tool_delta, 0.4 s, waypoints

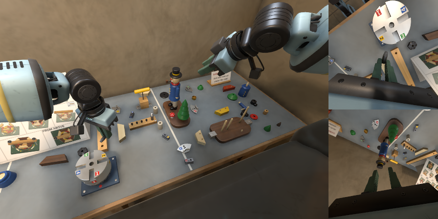R 136 250 445, -41 73 54, -49 32 -81, 28. L -207 428 300, 0 100 0, -93 0 37, 11. Base. Head -20 45. Camera 571, 0 71 70, 100 0 0

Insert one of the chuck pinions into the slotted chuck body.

R539453483508523493501 L504498566500500505490 B500500500 E501500
